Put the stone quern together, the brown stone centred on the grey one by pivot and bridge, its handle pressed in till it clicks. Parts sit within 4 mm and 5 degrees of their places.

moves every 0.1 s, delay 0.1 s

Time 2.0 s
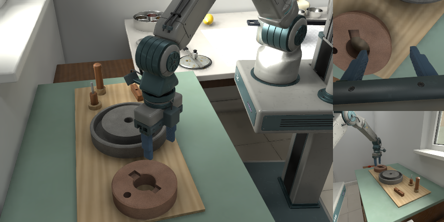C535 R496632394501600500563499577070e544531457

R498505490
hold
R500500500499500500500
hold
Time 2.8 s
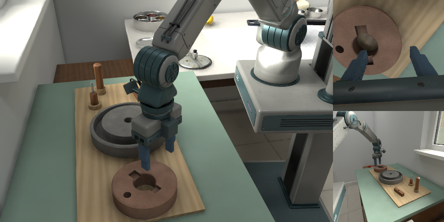C535 R495635390500600500566500575070e543535453

R501531501
R500530501
R500527501
R500523500
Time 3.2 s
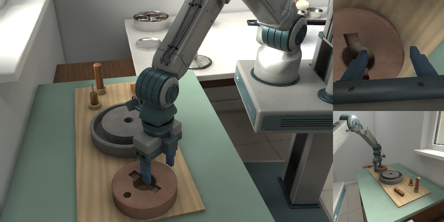C535 R496647391500600500566500575070e541539450

R500513500
hold
R500500500
hold
R500500500500500500460
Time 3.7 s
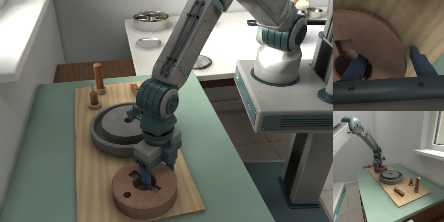C535 R496652391500600500566500575070e539542448

R500499501500500500460
R500499501500500500460
R500500500
hold
R500500500500500500460
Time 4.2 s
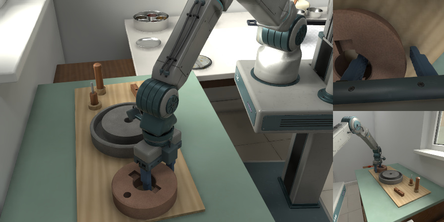C535 R496652391500600500566500575062e539542448

R500500500500500500490
R500500500500501501490
R499499500500501501490
R499493500
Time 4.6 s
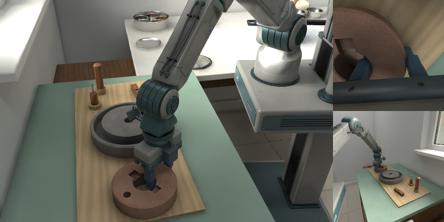C535 R496652391500600501566499576051e539543448

R499487500
R499482500
R500480499
R500481499
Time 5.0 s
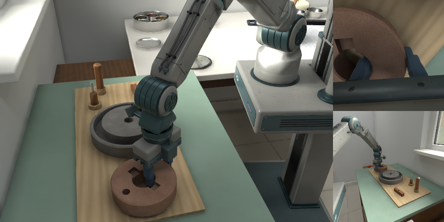C535 R496649391501600502566498575051e540542448

hold
hold
hold
R500482500497500502500
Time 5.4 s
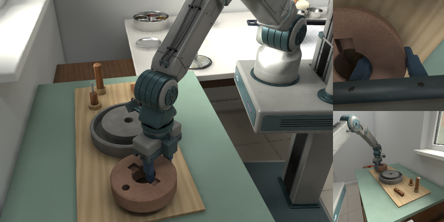C535 R496647391501600502566498575051e541540449

R499470502
R498462510497502502500
R496465519498505502500
R494474529498510502500
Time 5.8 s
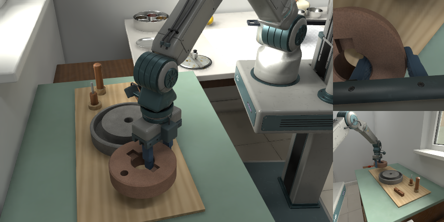C535 R495636393501600501567499574051e543535452

R493484536498513501500
R492491540499514501500
R492494540499514502500
R492496539499513502500
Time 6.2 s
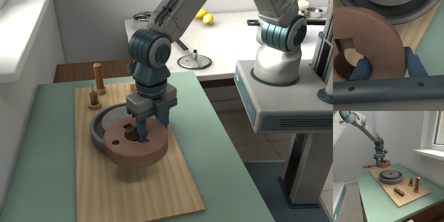C535 R492632409501600501580499559051e545528461

R492496540498513502500
R492496540498513502500
R492496541499513502500
R492496540499513502500
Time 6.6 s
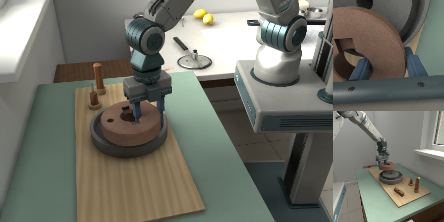C535 R488632426501600500591499542051e546523468

R492497538499512502500
R494502529499509502500
R496508518500506502500
R499506508
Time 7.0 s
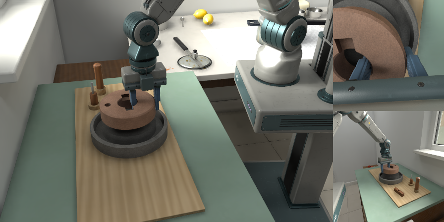C535 R485634440502600500596499527051e546521474

R500499502
hold
R500494500499500503500
hold
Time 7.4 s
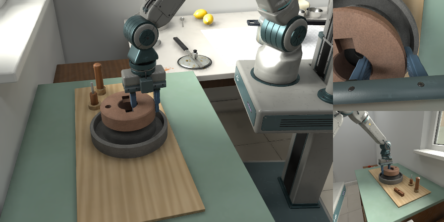C535 R485636441502600500597498526051e545522474

R499495500499500503500
R499498499
R499501499500500503500
R500502499
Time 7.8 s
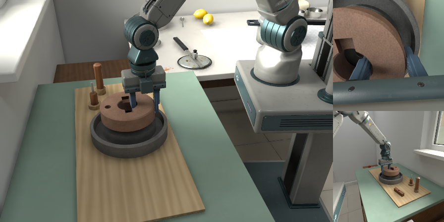C535 R485637441501600500597499526051e545522474

R500501500
R500500500499500503500
R500499500
R500497500
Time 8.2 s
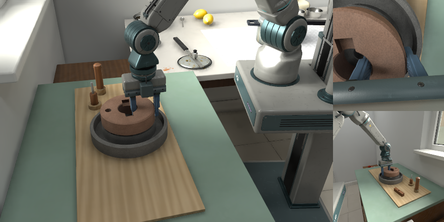C535 R485640441500600500597500526051e544523473

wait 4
R499495501
hold
hold
hold
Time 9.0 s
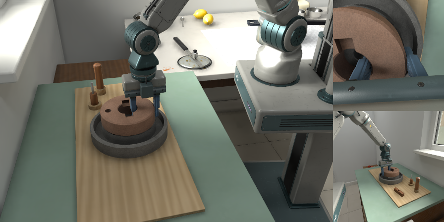C535 R485640441500600500597500526051e544523473

R500499500500500500518
hold
hold
hold
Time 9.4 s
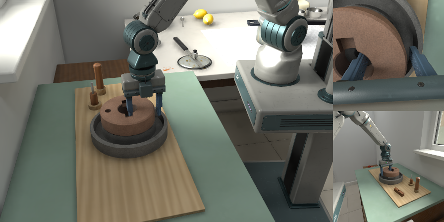C535 R485639441501600500597499526069e543523473

hold
hold
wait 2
R501501500
hold
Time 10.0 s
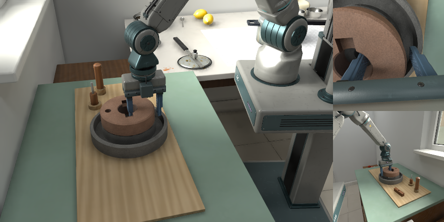C535 R485640441500600500597500526069e543523473

hold
hold
R500487500
R500472501e511489511
R500458501
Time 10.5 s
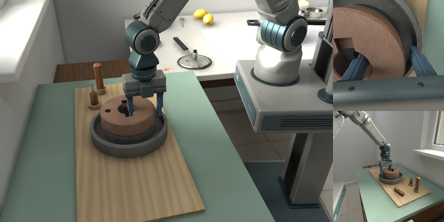C535 R485638441500600500597500526069e544522473

R498453502
R489456509500499500500
R477466518500498500500
R467485526500498499500
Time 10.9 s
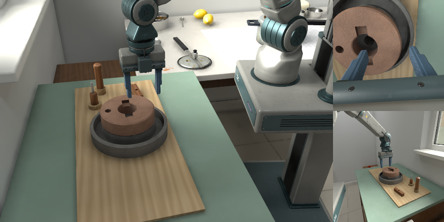C535 R483620442500600500596500527069e551517479

R461502530500497499500
R459511532501497500500
R459512532500497500500
R460512531500497500500
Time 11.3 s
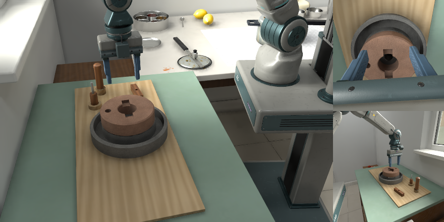C535 R467618454501600500595499530069e542521482

R459512531500497501500
R461512530500498501500
R465511527500498500500
R473508521500498500500
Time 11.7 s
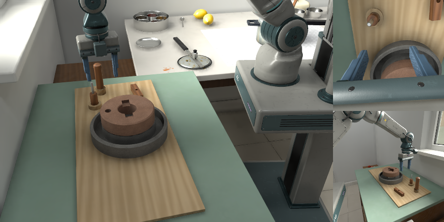C535 R450623467501600500594499534069e529530485

R483505514
R492502506
hold
R500500500
